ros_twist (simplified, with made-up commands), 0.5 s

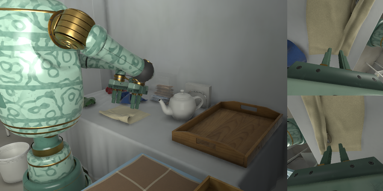R 455 -68 59, -33 0 -94, 94 -1 -33, 24. L 456 90 56, -32 0 -95, -95 0 32, 24. Base. Camera -334 -904 495, 68 66 -31, 68 -73 -5

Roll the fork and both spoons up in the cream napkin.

right_twist: {linear: {x: 0.078, y: 0.005, z: -0.027}, angular: {x: 0.00, y: -0.55, z: 0.00}}
right_gripper: {position: 0.024}
left_twist: {linear: {x: 0.077, y: 0.000, z: -0.019}, angular: {x: -0.01, y: -0.55, z: 0.00}}
left_gripper: {position: 0.024}
cmd_vel: {linear: {x: 0.000, y: 0.000}, angular: {z: 0.000}}
